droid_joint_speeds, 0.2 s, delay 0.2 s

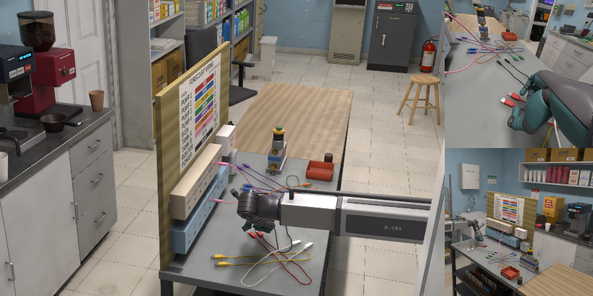R joints 0 86 141 -44 -93 141, 680 -154 56, 37 -30 -88, -66 -75 -2, 11, tips 17 27 104, 17 69 106, 6 36 87, -9 31 78, -18 32 70. Torso joints 628. Base. Camera 385 1385 1028, 24 -89 -40, -96 -27 2

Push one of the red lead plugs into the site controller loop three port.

[0.00, -0.03, 0.004, 0.00, 0.01, 0.05, 0.89, 0.000, 0.000, 0.000, 0.000, 0.000, 0.000, 0.000, 0.000, 0.000, 0.000, 0.000, 0.000, 0.000, 0.000, 0.000, 0.000, 0.000, 0.000, 0.00]
